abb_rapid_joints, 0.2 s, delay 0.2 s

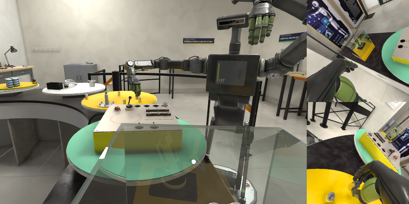R joints 92 114 -92 81 126 -88 -88, 212 -602 171, -1 0 -100, 58 81 -1, 15, tips 15 32 124, 24 62 125, 6 61 125, -10 40 60, -20 39 54. L joints 131 28 -85 86 93 -97 58, 476 95 503, 0 0 -100, -100 0 0, 96, tips 15 12 123, 21 -106 124, 4 -106 125, -13 -107 122, -28 -104 102. Torso joints 379. Base. Camera 1272 104 464, -85 -46 -27, -47 88 0
T_ROB_R: MoveAbsJ [91.8,114.1,-92.3,81.3,125.9,-87.7,-88.2], vmax, fine, tool0;
T_ROB_R: g_MoveTo 14.9;
T_ROB_R: Set_thumb [15.4,31.6,123.9];
T_ROB_R: Set_index [24.1,61.8,125.4];
T_ROB_R: Set_middle [5.7,61.4,125.1];
T_ROB_R: Set_ring [-9.6,39.6,60.1];
T_ROB_R: Set_little [-20.5,39.0,54.2];
T_ROB_L: MoveAbsJ [130.6,27.8,-84.7,85.9,92.7,-97.2,58.5], vmax, fine, tool0;
T_ROB_L: g_MoveTo 96.0;
T_ROB_L: Set_thumb [15.1,12.0,123.1];
T_ROB_L: Set_index [21.1,-105.6,124.2];
T_ROB_L: Set_middle [4.0,-106.2,125.3];
T_ROB_L: Set_ring [-12.5,-106.9,121.5];
T_ROB_L: Set_little [-28.1,-104.4,102.2];
Set_torso [379.0];
Set_base [0.0,0.0,0.0];

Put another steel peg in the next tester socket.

T_ROB_R: MoveAbsJ [90.7,106.6,-86.4,87.8,124.7,-83.9,-73.9], vmax, fine, tool0;
T_ROB_R: g_MoveTo 0.0;
T_ROB_R: Set_thumb [16.3,44.7,119.8];
T_ROB_R: Set_index [23.1,56.2,123.4];
T_ROB_R: Set_middle [5.7,55.4,123.1];
T_ROB_R: Set_ring [-9.6,41.0,57.1];
T_ROB_R: Set_little [-20.6,40.1,51.8];
Set_base [-0.1,-0.1,0.0];
